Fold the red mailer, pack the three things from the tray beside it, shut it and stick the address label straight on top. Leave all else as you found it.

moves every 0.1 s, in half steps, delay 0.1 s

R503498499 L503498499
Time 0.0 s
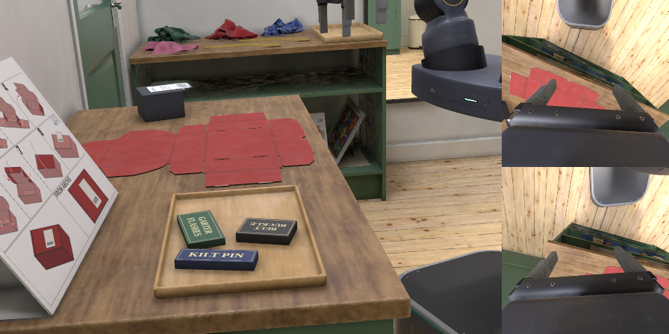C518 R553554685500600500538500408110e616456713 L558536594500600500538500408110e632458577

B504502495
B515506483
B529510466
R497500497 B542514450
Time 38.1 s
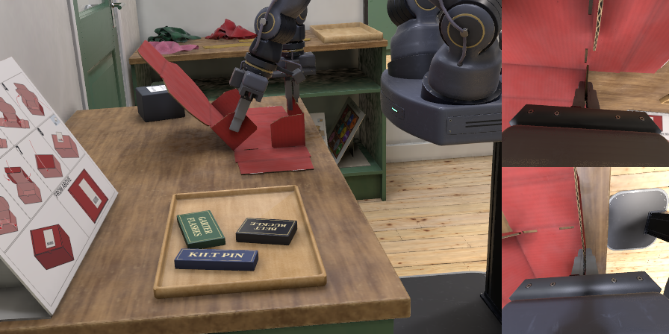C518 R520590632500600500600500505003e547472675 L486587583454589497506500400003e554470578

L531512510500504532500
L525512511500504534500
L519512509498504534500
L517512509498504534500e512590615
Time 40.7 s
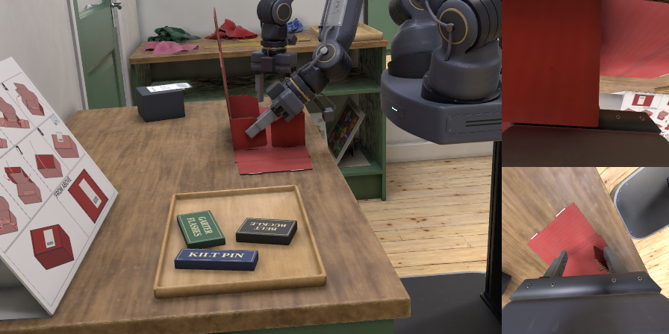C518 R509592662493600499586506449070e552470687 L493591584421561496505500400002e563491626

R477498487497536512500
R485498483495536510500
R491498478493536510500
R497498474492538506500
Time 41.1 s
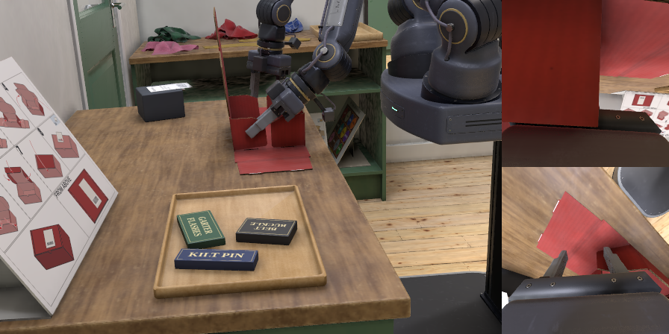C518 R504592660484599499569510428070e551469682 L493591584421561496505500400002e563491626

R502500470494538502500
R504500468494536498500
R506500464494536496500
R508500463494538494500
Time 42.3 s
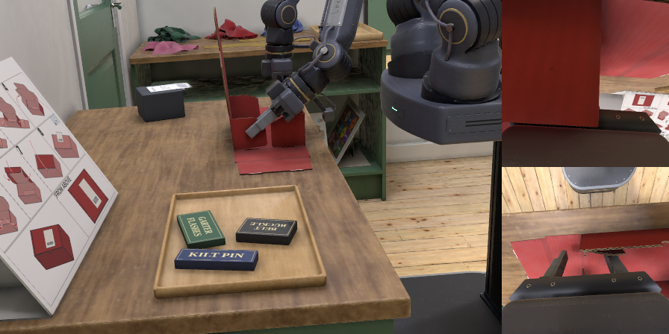C518 R514592642498600500506500400070e551468665 L493591584421561497505500400002e563491626

R496500504500500502500
R472498528499500514500
R449498555499500526500
R452500581499500522500
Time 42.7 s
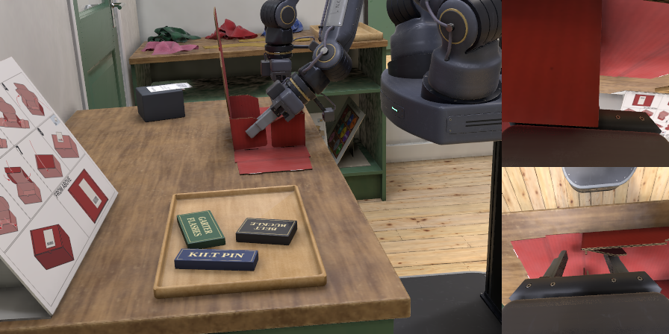C518 R511593645494600500506500400070e551468666 L493591584421561497505500400002e563491626

R463502598
R472506604500500498500
R474508602501500490500
R474508602501500488500
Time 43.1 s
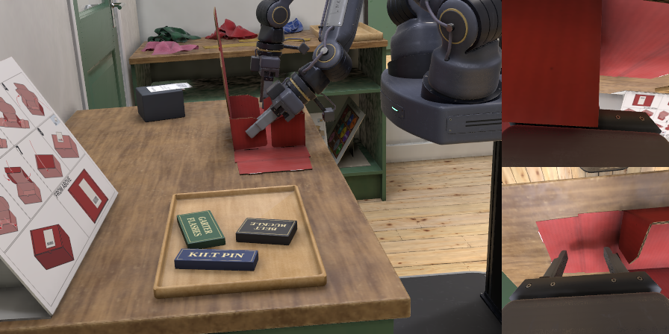C518 R503593664486599499506500400070e550469678 L493591584421561497504500400002e562491626

R474508600501500486500
R474508600501500486500
R475508594501500488500
R485504557502500492500
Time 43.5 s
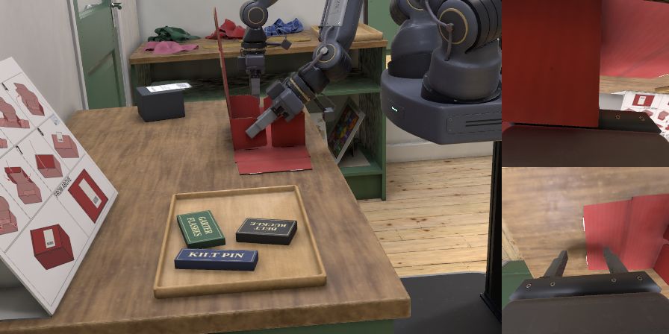C518 R497596686497600500506500400070e547475692 L493591584421561497504500400002e562491626

R495502520
hold
hold
hold
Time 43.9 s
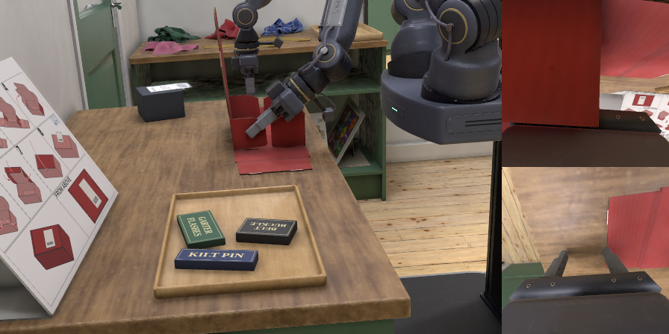C518 R495596694500600500506500400070e546478695 L493591584421561496505500400002e563491626

hold
hold
R502496496
hold
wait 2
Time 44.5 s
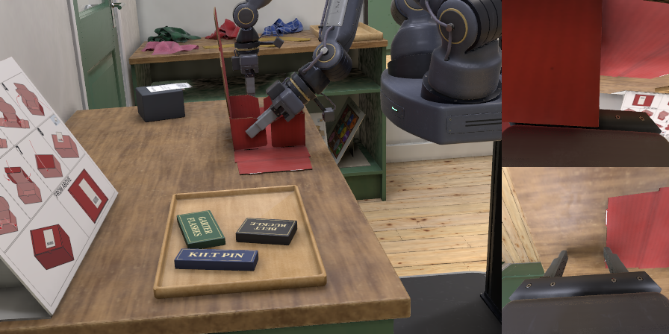C518 R495596693500600500506500400070e546478695 L493591584421561496505500400002e563491626

R510508499500502500480 L502510502
R518518499500504500500 L504512502500502498500
R516518497
R508512496 L504514502500502496500
R504504492
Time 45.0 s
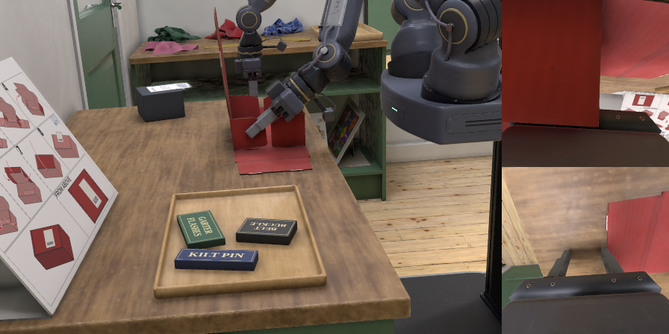C518 R497599693500600500504500400053e545479695 L493591584421561497505500400002e562491626

R501500488
R501498486
R501498488498500500500
R504488492490500501500
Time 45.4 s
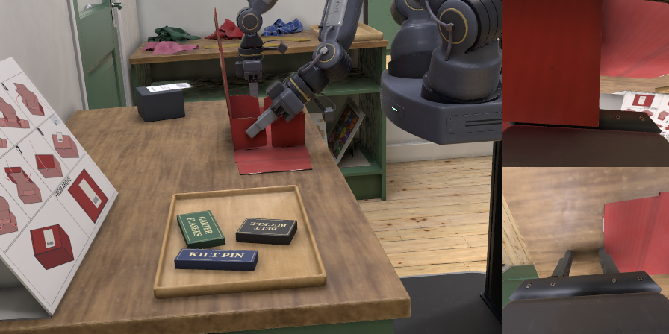C518 R497600691500600500504500400050e544479694 L493591584421562497504500400002e562491625

R503478490478500499500
R503472486470500500500
R501474480464500500500 L504514502
R501478476462500498500
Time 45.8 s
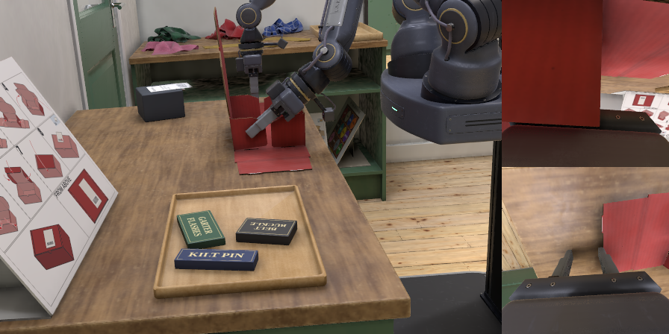C518 R497597691500599487504487401049e548479701 L493591584421562497504500400002e562491625

R500482470460500498500
R502486466460500500500
R502490462458500500500
R503492454458498498500
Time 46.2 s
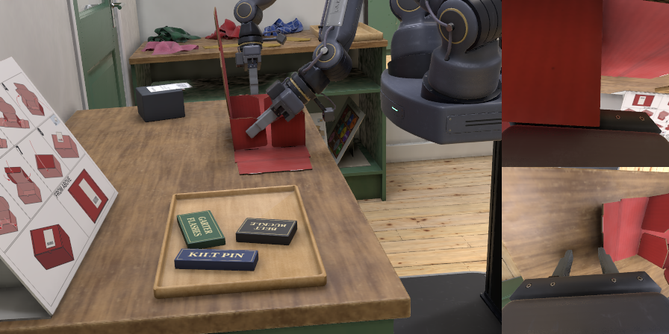C518 R497593687501592462503461408049e552483712 L493591584421562497504500400002e562491625

R503496446458498498500
R504500438460500498500
R504506434464500498500
R504510430472500498500
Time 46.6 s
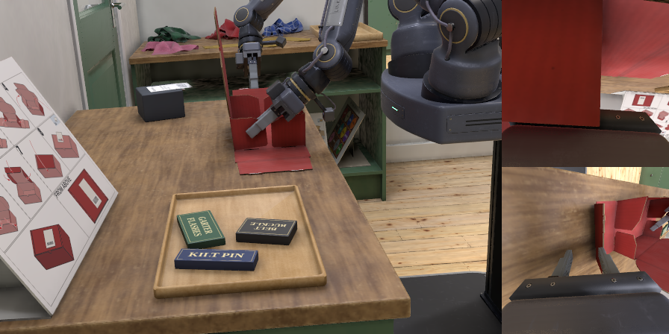C518 R498590679502576436503435424050e553491721 L493591584421562496505500400002e562491625

R504502436478500499500
R505500438486500501500
R505500440492502500500
R505492444496506504500
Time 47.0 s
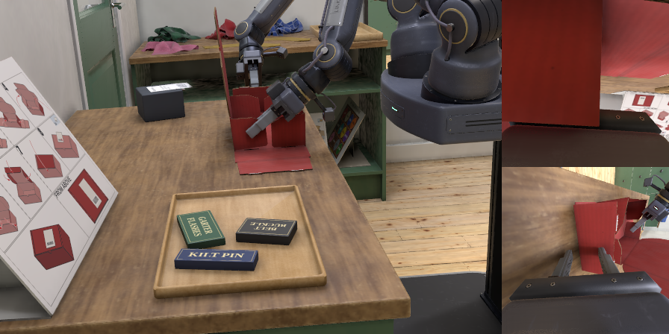C518 R498592665503564423503423436050e550498723 L493591584421562497504500400002e562491625

R503484454501512510500
R502472464501520518500
R502464470501526524500
R503464474505530526500
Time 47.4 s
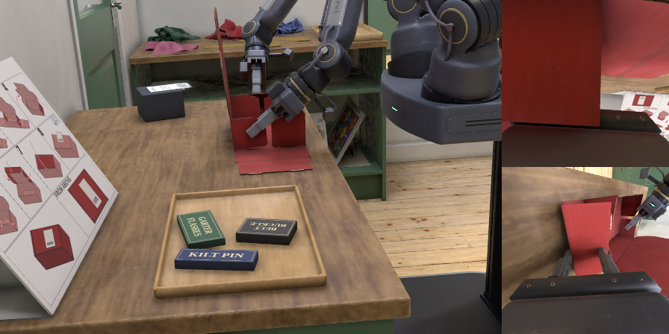C518 R498589656492563423503423437050e552495724 L493591584421562497505500400002e562491625

R504468472509528524500
R504476470515524523500
R504482470521520521500
R504488470527516519500 L504514502500500498500
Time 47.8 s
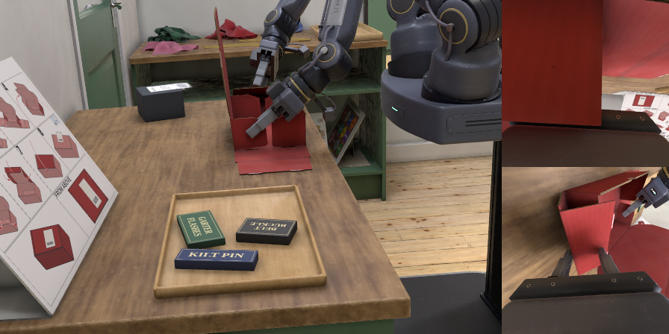C518 R499582650465564432503428431050e561490727 L493591584422562497504500400002e562491625

R502494470531512516500
R502500472535506510500
R503502474538502504500
R503504476538500502500
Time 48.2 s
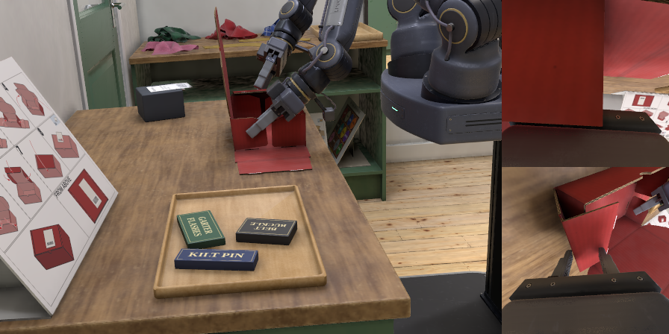C518 R499581644452573451503445416050e558483718 L493591584422562496505500400002e562491625

R503506478538500502500
R501512482538500502500
R499516484538500502500
R499520488540500502500e487482385
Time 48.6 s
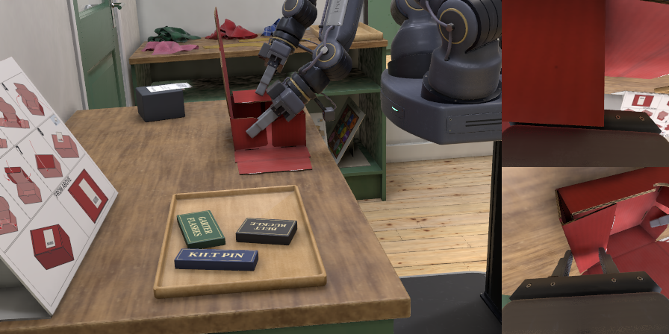C518 R500583640451582472504470405050e554470692 L493591584422562496505500400002e563491626

R500524494540500502500
R501530512530500500500
R500530528518500501500
R500524528510502499500
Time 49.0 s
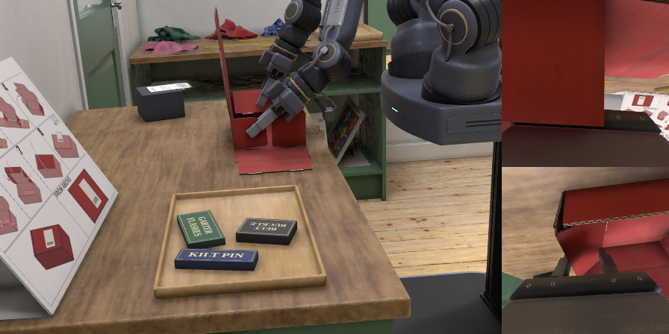C518 R500588639450586494505496400050e551468673 L493591584422562496505500400002e563491626

hold
R498500502
hold
R498500502500500500460
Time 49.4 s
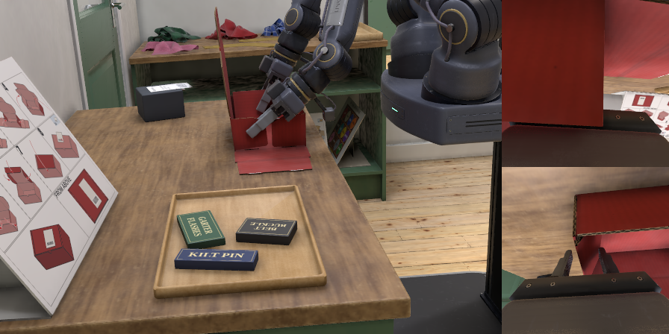C518 R500591642450587498504500400050e549470672 L493591584422562496505500400002e563491625

R500500502500500502460
R500498502500500502460
hold
R498500504502502500460
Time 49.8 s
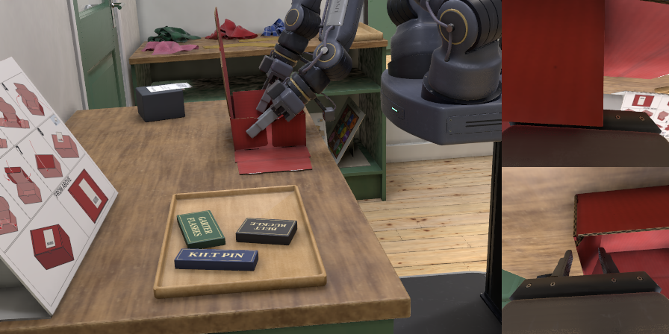C518 R500591642450586497504499400044e549470673 L493591584421562497504500400002e563491625

R498500506502502500470
R500500500
hold
hold
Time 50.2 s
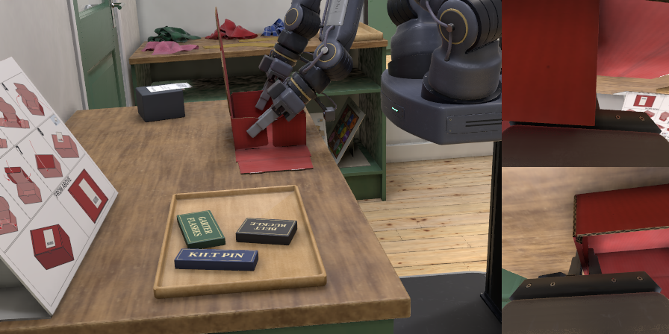C518 R499591644450586498504500400010e549470673 L493591585422562498503500400002e563491625

hold
hold
hold
hold
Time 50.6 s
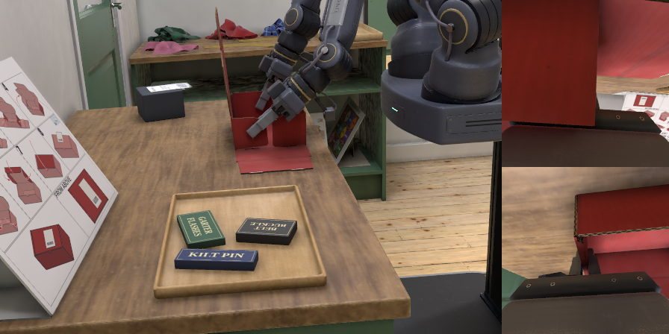C518 R499591644450586498504500400008e549470673 L493591585422562497504500400002e563491625

R501502490500500500509
R501518490
R501536490
R501546490
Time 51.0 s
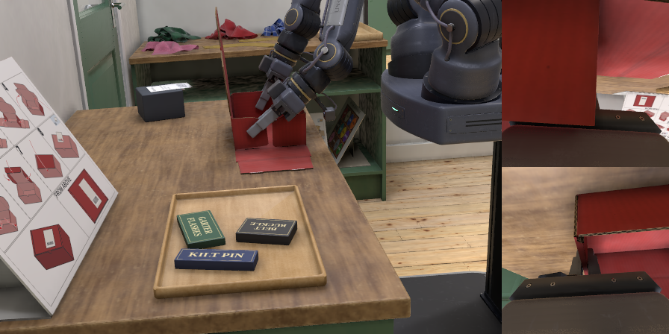C518 R499591644450586498504500400008e549470673 L493591585422562497504500400002e562491625

R502556492
R498538494498500500509
R498532494
R498528494500500502500
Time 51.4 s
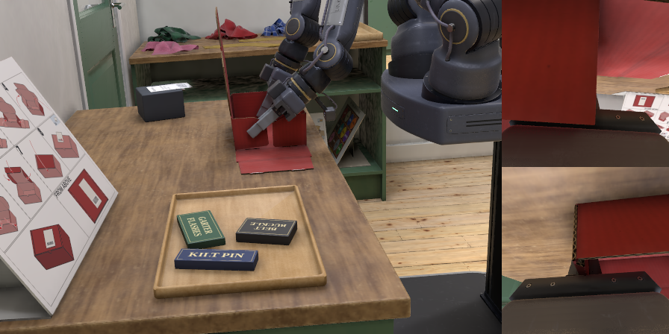C518 R500596643451587498504500400011e544474672 L494591585422562497504500400002e562491625

hold
hold
R496524494
hold
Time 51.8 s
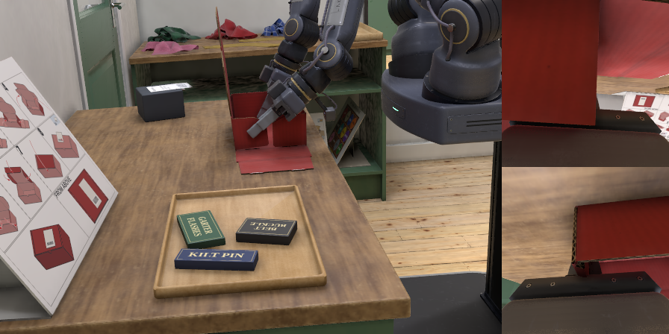C518 R500597643452588498504500400011e544474672 L494591585422562497504500400002e562491625

R496522494
R496512494
R496502494
R496500494
hold
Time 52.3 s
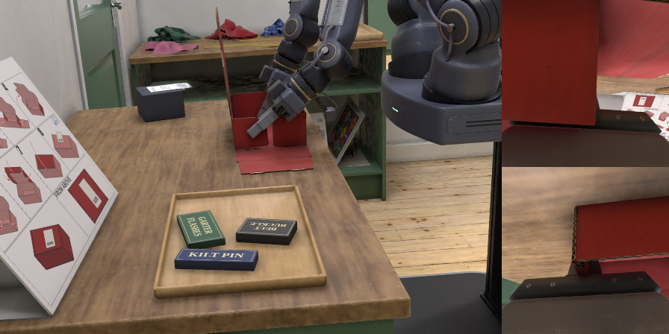C518 R500597644452588498504500400011e545474671 L494591585422562497504500400002e563491625

hold
hold
R498502494500500504490
R496500494
hold
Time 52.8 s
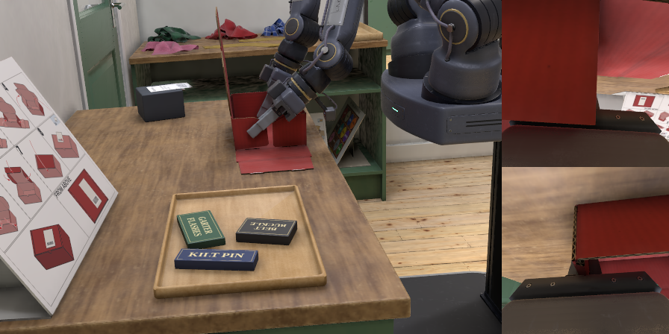C518 R500596644451587498504500400011e545474672 L494591585422562497504500400002e563491625

R498500494
hold
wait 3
R498508494500500504509
R498516494
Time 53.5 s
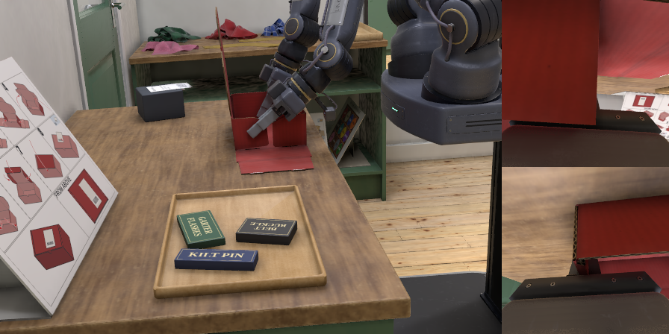C518 R500596644451587498504500400009e545474672 L494591585422562497504500400002e563491625

R498524494
R498530494
R498532494
R498526494500500504509
